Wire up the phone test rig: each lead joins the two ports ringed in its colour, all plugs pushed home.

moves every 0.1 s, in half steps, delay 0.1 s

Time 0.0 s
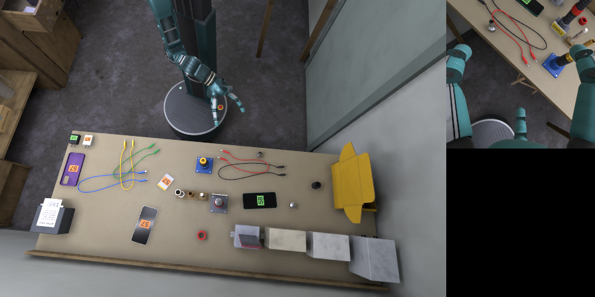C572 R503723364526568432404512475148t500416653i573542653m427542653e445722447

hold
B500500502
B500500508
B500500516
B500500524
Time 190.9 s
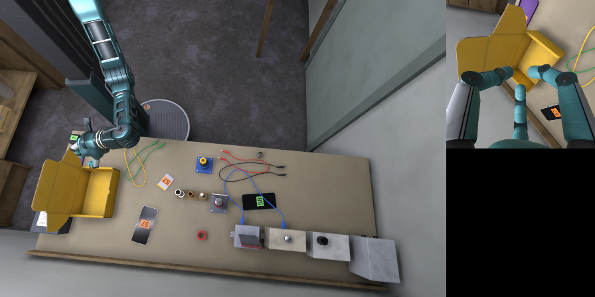C572 R374702310439578484579559487027t500479652i518511653m481511652e405678381

R502484492525498517500
R502486492518498513500
R500490494514498510500
R500492498510500506500
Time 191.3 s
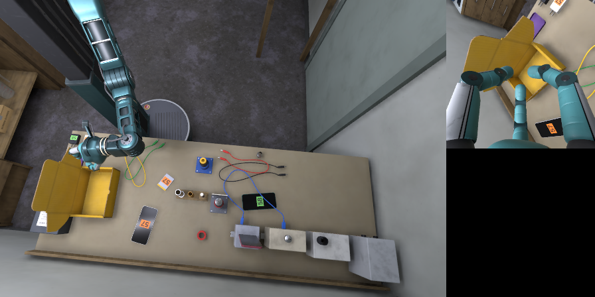C572 R374698309431572496572569499027t500479652i518511653m481511652e408673375

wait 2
R500500500
hold
B501500500
B507500500
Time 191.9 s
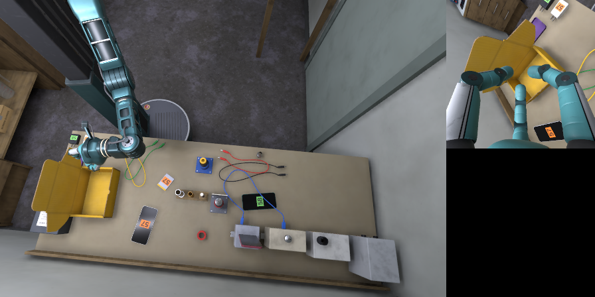C572 R374698309429571499571571502027t500479652i518511653m481511652e408672373

B518500500
B531500500
B543500500
B552500500
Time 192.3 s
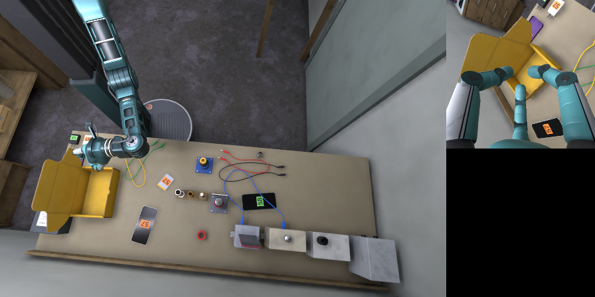C572 R379698309430571499571570501027t500479652i518511653m481511652e415672374

B559500500
B563500500
B564500500
B562500500
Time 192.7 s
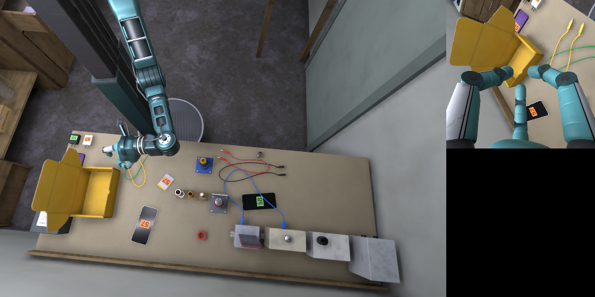C572 R406698311429571499571571501027t500479652i518511653m481511652e440672375

B557500501
B549500501
B539500500
B528500500
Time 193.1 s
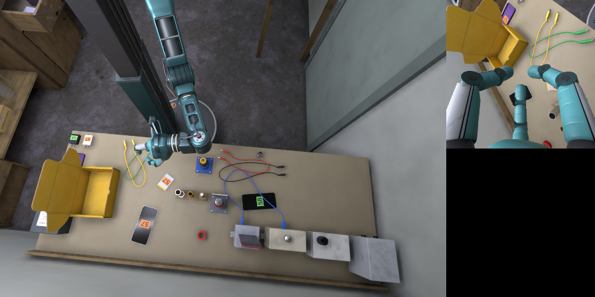C572 R431698313429570499570571502027t500479652i518511653m481511652e465672377

B515500500
B505500498
B503500491
B508500481
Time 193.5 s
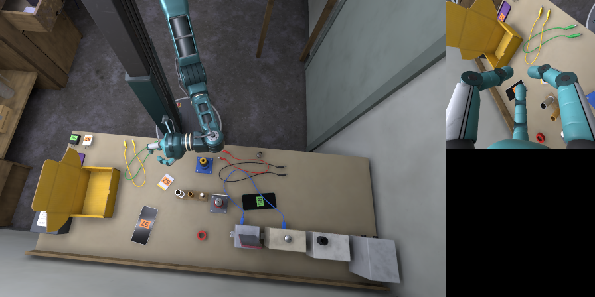C572 R439698313429570499570571501027t500479652i518511653m481511652e473672377

B513500471
R508500500 B517500462
R506500500 B521499454
B525499446
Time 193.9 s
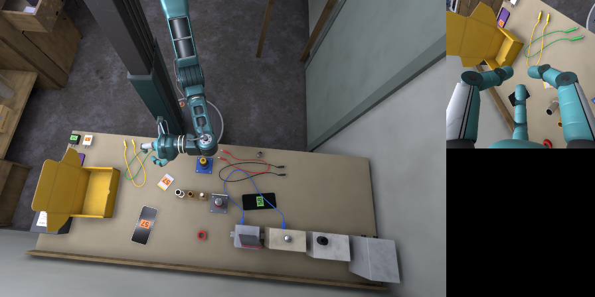C572 R433698313430571504571571496027t500479652i518511653m481511652e473672375

B527499439
B530498433
B532498427
R502500500 B535498424
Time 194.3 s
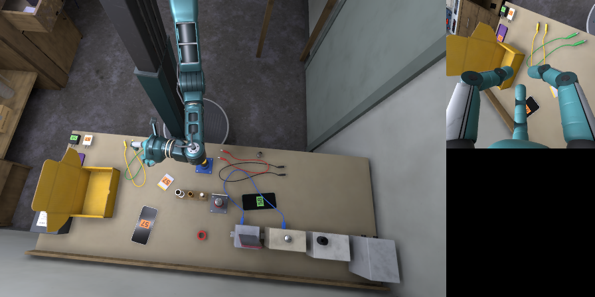C572 R424698315431571517569571483027t500479652i518511653m481511652e474672369

B536497421
B537497418
B537497418
B536497420
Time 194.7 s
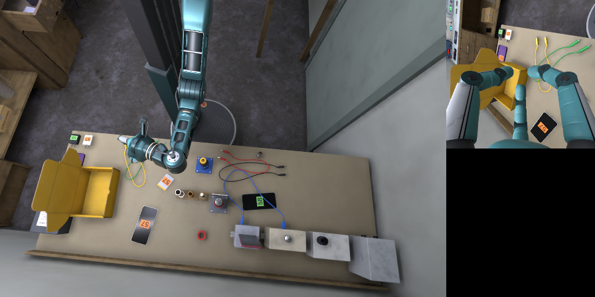C572 R413697321437571532563571468027t500479652i518511653m481511652e473672361

B536497421
B535497424
B533497428
B530498433
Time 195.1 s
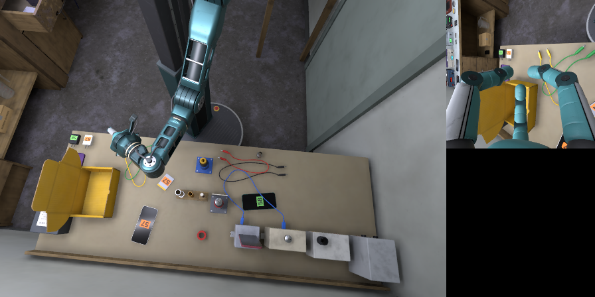C572 R402698329447571546553571454027t500479652i518511653m481511652e471672353

B528498440
B525498446
B521498453
R500500500 B517499463
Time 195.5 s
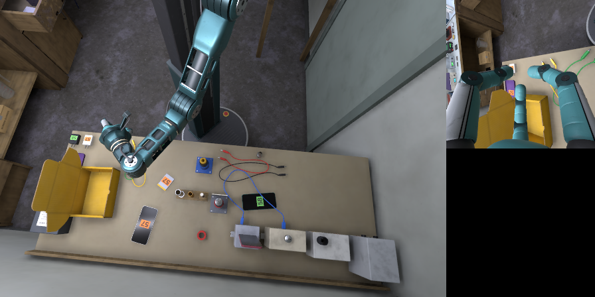C572 R396698337456571556544571444027t500479652i518511653m481511652e468672348

B513499472
B509499480
B505499488
R500500500
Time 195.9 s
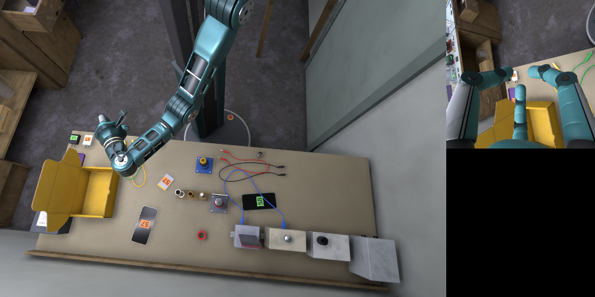C572 R393698340462571559538571441027t500479652i518511653m481511652e466672345

hold
hold
hold
hold
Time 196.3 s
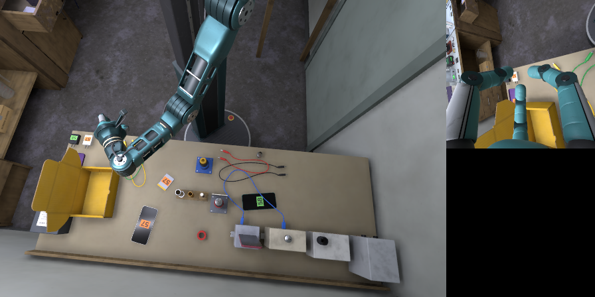C572 R393698341462571560538571440027t500479652i518511653m481511652e466672345

hold
R500502500
R500510500e500510500
R500520500e500522500
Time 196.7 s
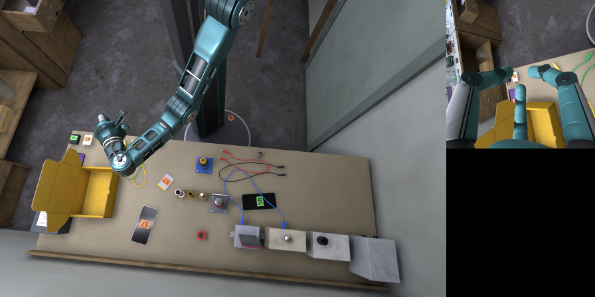C572 R393698341462571560538571440027t500479652i518511653m481511652e466672345

R500530500e500534500
R500540500e500540500
R502550500e500544500
R502554500e500544500
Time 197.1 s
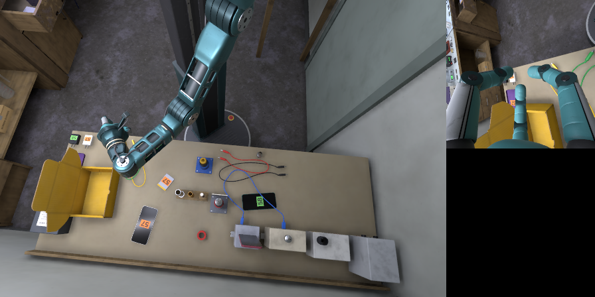C572 R393704341462571560538571440027t500479652i518511653m481511652e466678345

R500548500e500542500
R500542500e500542500
R500540500e500542500
R500542500e500542500
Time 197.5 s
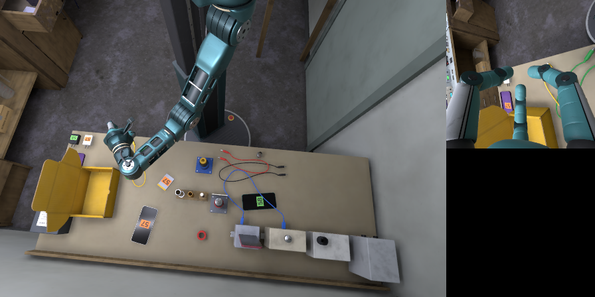C572 R393715341462571560538571440027t500479652i518511653m481511652e466687345

R500542500e500542500
R500540500e500542500
R500540500e500542500
R500542500e500542500
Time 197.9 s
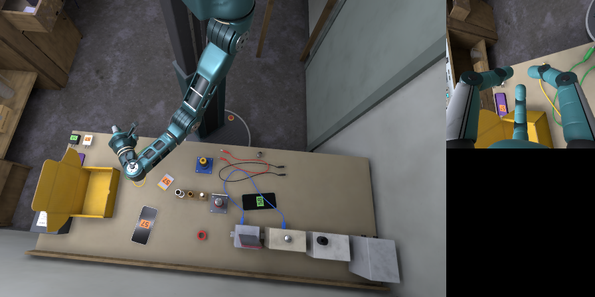C572 R393724341462571560538571440027t500479652i518511653m481511652e466696345

R500544500e500542500
R500542500e500542500
R500540500e500542500
R500540500e500542500
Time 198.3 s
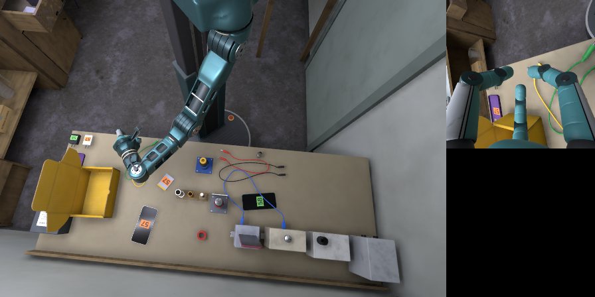C572 R393734341462571560538571440027t500479652i518511653m481511652e466705345

R500540500e500542500
R500540500e500542500
R502540500e500542500
R502538500e500542500
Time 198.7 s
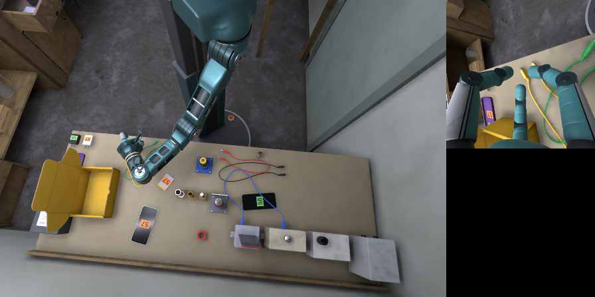C572 R393742341462571560538571440027t500479652i518511653m481511652e466715345

R500532500e500542500
R500520500e500532500
R500510500
hold
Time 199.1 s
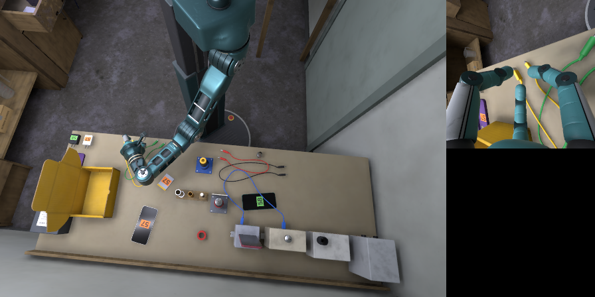C572 R393749340462571560538571440027t500479652i518511653m481511652e466723345

hold
hold
R498508504
R494518508502500500500
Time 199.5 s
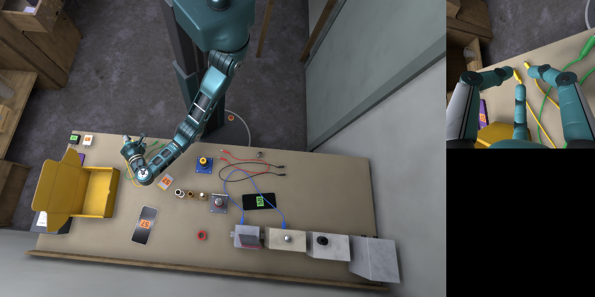C572 R393749340462571560538571440027t500479652i518511653m481511652e466723345

R488532514502500502500
R487542516502502502500
R487542516504502502500
R488536512
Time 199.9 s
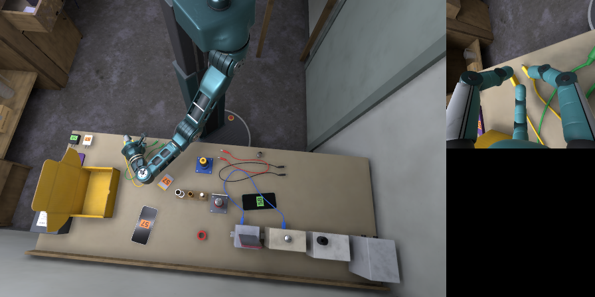C572 R391757344462569561537572441027t500479652i518511653m481511652e465723345

R492528508
R496520504
R498516504
R500514502
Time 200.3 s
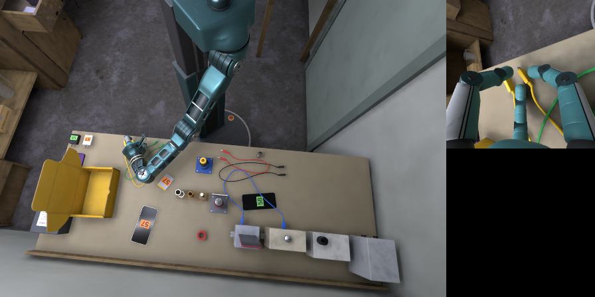C572 R389762345462569562536573442027t500479652i518511653m481511652e463722345

R500510502
R500506500500500500500
R500506500
hold
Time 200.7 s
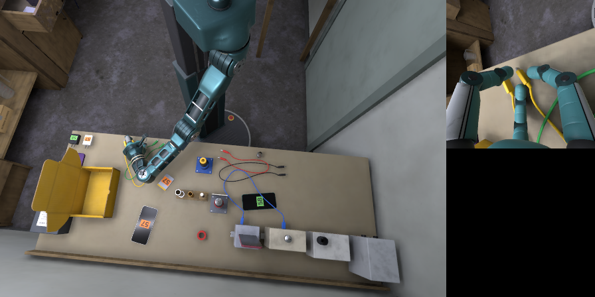C572 R389763345461568562536573442025t500479652i517510652m482510652e463721345

Rt500502501i498499501m501499501
Rt500507501i494496501m506497501
Rt500510500i496498500m508495500
Rt500506500i495497500m504498501
Rt500502499i499499499m501500499
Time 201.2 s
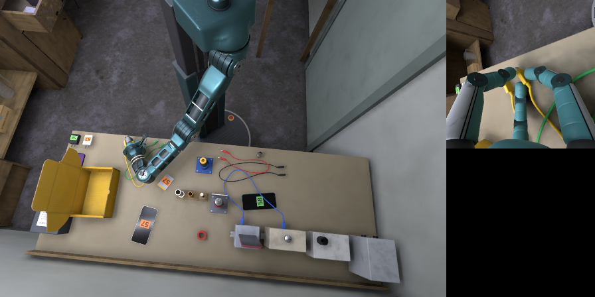C572 R389763345461568562536573442013t500485653i513507653m487507652e463721345

Rt500503498i495497498m504498498
Rt500506497i492495496m507496496
R500502500i492495496
Rm507496496
